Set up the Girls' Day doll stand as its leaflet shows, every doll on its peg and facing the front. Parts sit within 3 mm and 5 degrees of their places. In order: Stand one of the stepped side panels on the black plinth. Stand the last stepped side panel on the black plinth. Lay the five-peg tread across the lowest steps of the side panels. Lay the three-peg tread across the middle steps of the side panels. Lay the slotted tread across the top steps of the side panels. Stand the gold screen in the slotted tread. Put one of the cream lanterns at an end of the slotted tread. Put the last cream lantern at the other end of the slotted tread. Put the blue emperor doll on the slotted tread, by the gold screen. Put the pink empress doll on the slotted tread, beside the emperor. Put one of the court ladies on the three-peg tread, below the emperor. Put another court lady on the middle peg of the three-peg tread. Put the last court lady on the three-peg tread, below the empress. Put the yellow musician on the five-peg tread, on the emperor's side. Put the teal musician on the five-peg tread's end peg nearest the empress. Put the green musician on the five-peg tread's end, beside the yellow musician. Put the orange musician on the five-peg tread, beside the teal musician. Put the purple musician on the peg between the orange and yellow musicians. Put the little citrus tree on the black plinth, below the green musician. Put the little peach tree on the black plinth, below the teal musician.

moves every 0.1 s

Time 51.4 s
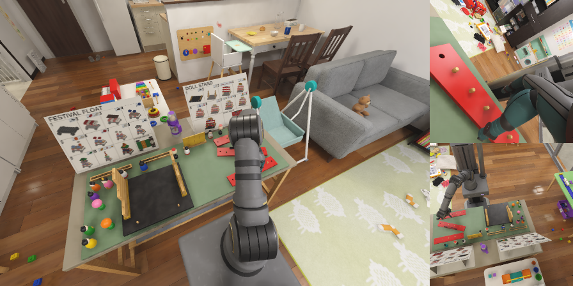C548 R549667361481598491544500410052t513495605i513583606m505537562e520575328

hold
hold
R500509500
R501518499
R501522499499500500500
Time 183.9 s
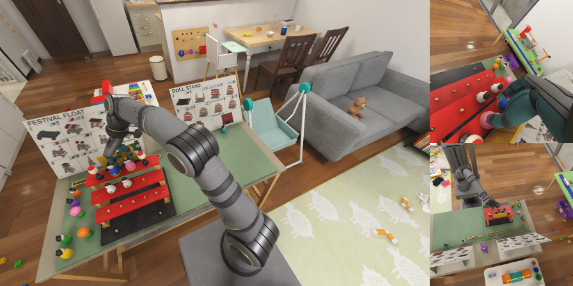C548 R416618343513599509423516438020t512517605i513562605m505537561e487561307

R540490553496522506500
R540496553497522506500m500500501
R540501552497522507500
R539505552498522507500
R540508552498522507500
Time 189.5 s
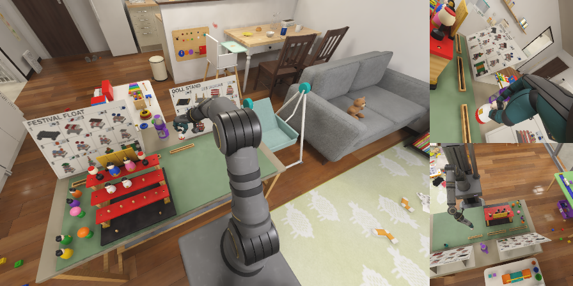C548 R455630390481598508409479535008t513525605i513555605m506537554e508556315

R471467453499496500500
R470468452499496500500
R470470452499495500500
R469472451499495500500
R469474450499495500500
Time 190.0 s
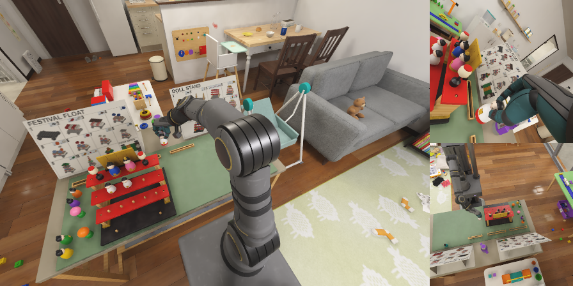C548 R441616369481598506406480529008t513525605i513555605m506537554e510548298

R468476449499496500500
R468480448500496500500
R467485448500496500500
R470494452499496500500
R475502459499496500500
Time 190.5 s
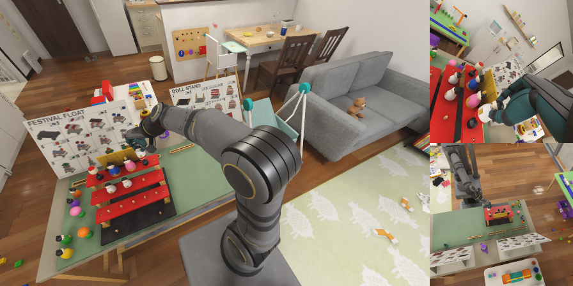C548 R427609346481598504405480523008t513525605i513555605m506537554e513545287

R482511471
R488519481500498500500
R494530491
R497540496
R500545500
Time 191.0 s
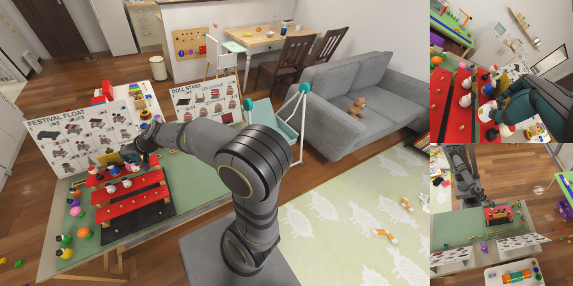C548 R422621339481598504404480521008t513525605i513555605m506537554e511545288

R501544501
R501538501
R501530501
R501517501
R501507501
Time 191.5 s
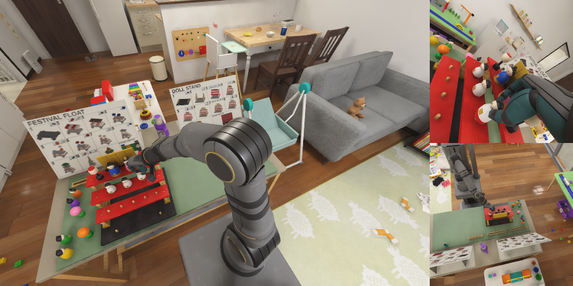C548 R422635339481598504404480521008t513525605i513555605m506537554e506547295

hold
hold
R500502500500500501500
R500505500501500502500
R500507500
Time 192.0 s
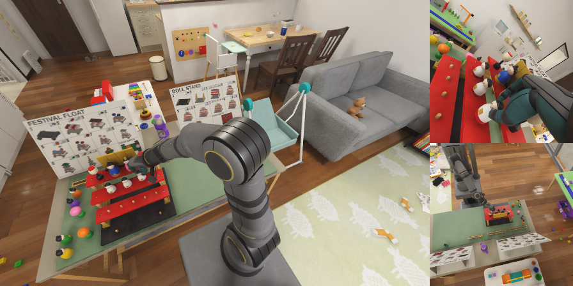C548 R422637339479598505405479521008t513525605i513555605m506537554e506548295

R500508500
R500508501500499500500
R500508501
hold
hold
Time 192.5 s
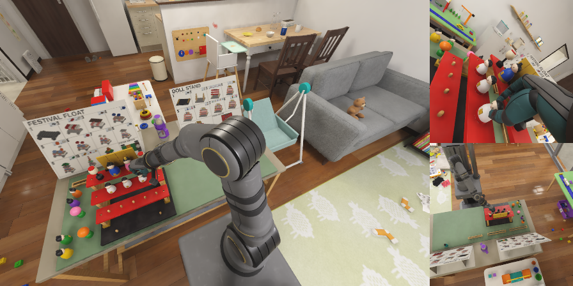C548 R422640339479598505404479520008t513525604i513555605m506537554e504549297

R501500500
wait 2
Rt500505499i501494499
R500499501t500502500i500498500
Rt500499500i500501500
R501497501t500499500i500501500
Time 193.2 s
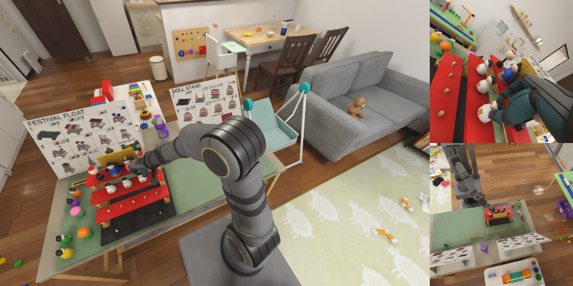C548 R422640339479598505404479520010t513524605i512557605m506537554e504549297

R501489499t500498500i500502500
R501481497t500498500i500502500
R498477494t500497500i500503500
R493479491500498500500i500501500m500500503
R481486480500494500500t500495500i500503500m500500505
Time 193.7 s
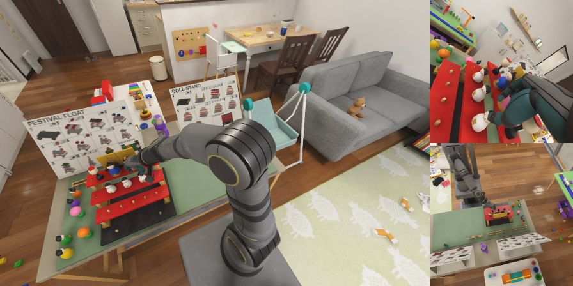C548 R420632336479598505404479519015t512521605i512559605m506537556e507547293

R469493470500491500500m500500505
R461501461500488500500m500500505
R457505457500487500500
R456509456499486500500
R455511455499486500500
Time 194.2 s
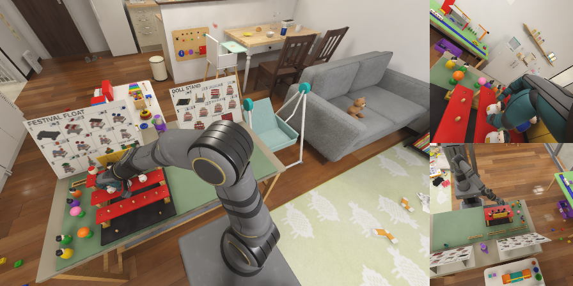C548 R403633318479598500402479500019t512517605i512562605m506536562e500549295

R455513456500486500500e467516505
R456514455500487501500m500500501
R456515456500487501500
R456516456500487501500
R457518457500487500500
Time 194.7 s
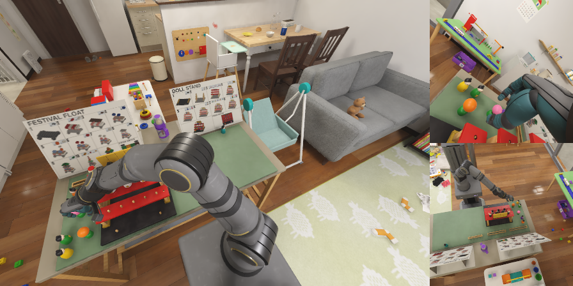C548 R382640297480598496404479480020t512517605i512562605m506536562e484558296

R458520457500487500500
R460522460500487500500
R462523463500488501500
R468523469499490501500
R475522475499493501500
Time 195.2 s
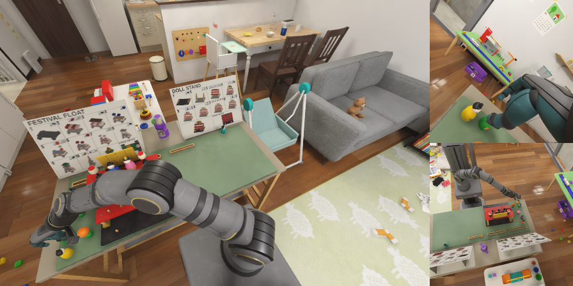C548 R366651280481598492409480463020t512517605i512562605m506536562e468573292

R484519484500495501500
R491516491
hold
R499504500
hold
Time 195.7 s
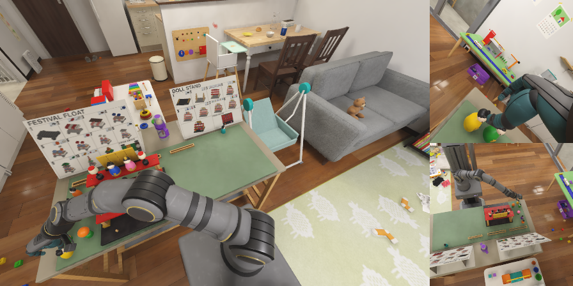C548 R362656277481598492411479460020t512517605i512562605m506536562e463580291

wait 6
R501499501
hold
hold
R501500500500501498500
R501502500501503496500
R500504500503504492500
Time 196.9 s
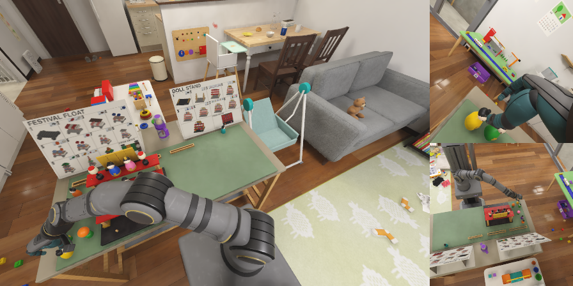C548 R362657277483598492410481461020t512517605i512562605m506536562e463580289

R499506500504505489500
R499507499504505488500
R499508499504506488500
R500511500503508491500
R501514500502508495500
